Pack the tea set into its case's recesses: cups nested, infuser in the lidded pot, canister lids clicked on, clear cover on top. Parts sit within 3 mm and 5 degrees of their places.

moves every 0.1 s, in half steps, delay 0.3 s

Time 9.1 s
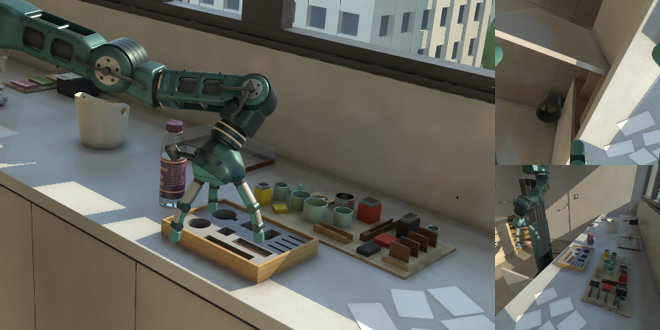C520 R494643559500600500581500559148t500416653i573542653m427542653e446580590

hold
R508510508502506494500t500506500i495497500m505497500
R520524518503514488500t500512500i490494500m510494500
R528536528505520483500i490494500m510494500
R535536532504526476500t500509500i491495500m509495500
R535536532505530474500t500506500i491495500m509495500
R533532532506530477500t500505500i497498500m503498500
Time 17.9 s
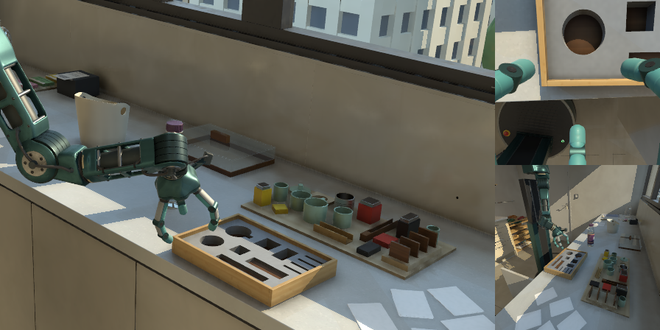C520 R478670629521595523523518404087t500448652i545526652m456526652e406634609

R479432579499518510500i496498500m503498500
R481430580499518510500t500505500
R482430580499518510500t500505500
R480432582499518510500t500502500i497498499m503498500
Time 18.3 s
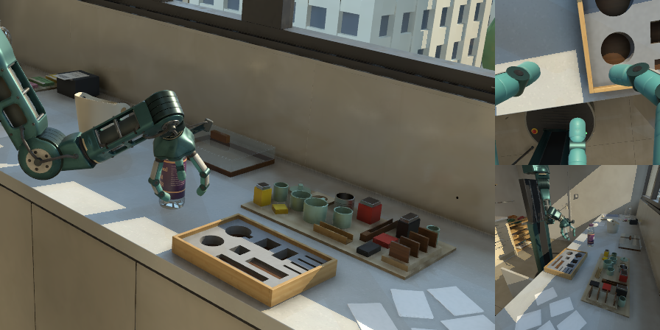C520 R473656646518596519509518402072t500453652i537522653m463522652e406634616

R480434582497520510500t500509499i488493497m512493498
R479442585497520510500t500502500i497499500m502499500
R477452593497522510500i503502501m498501501
R473464598497524510500
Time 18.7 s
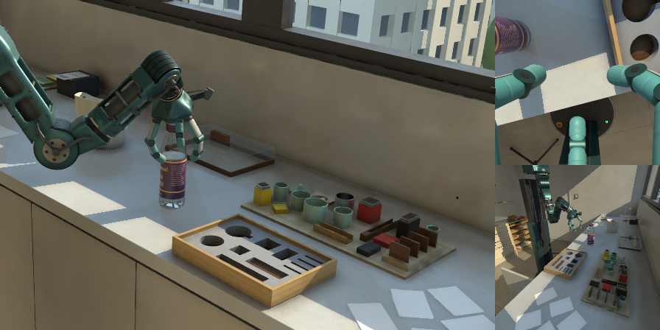C520 R469641663514598515494516402062t500458652i533519652m467519652e411631626

R473472600497526510500
R474478603495528509500m498501500
R475478601495528509500
R476480595496526507500
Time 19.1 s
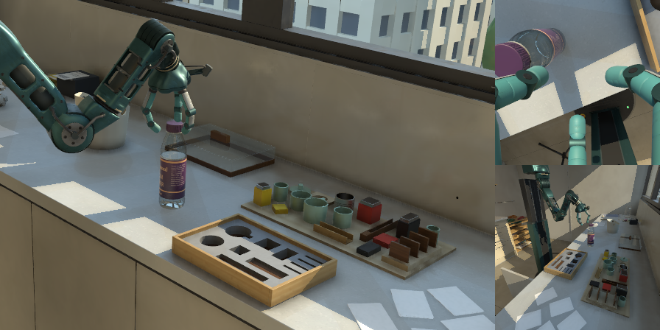C520 R464634680509599512479513403064t500460652i535520653m466520653e414627635

R479482585496524507500
R484486566498520506500
R487488546499514504500
R494494523
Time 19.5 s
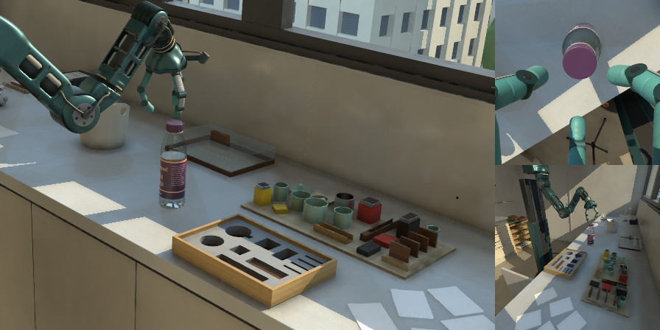C520 R459629703504600506457507410065t500459652i536521653m465520653e413619654

R498498508500502500500
hold
hold
hold
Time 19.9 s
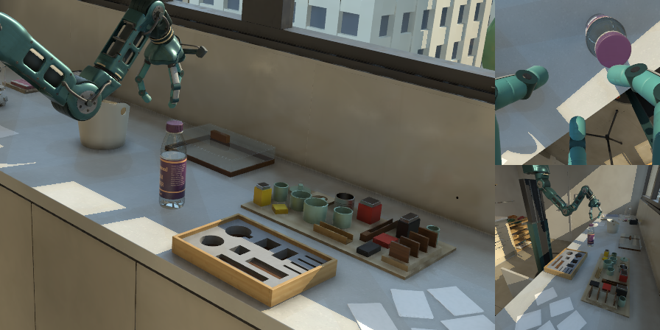C520 R457628710502600505452505413066t500459652i536521653m465520653e413617658

hold
B500500495
B500500485
B500500474
R503498497 B500500463
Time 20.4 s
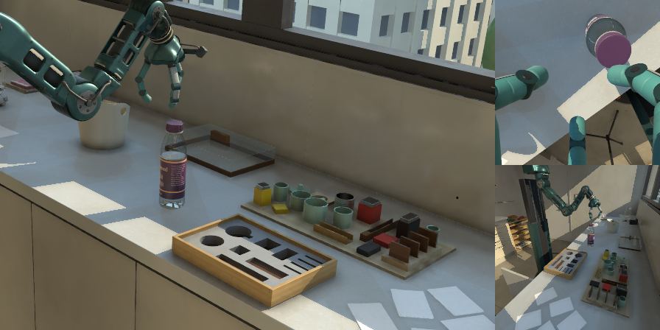C520 R457628710503600505451506413066t500459652i536521653m465520653e412617658

B500500454
B500500445
R500500498 B500500437
B500500430
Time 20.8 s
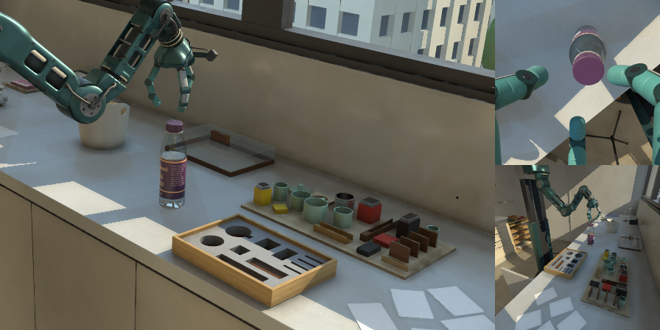C520 R466627700503600505444506417066t500459652i536521653m465520653e416617654

R500500498 B500500425
B500500422
B500500419
B500500417
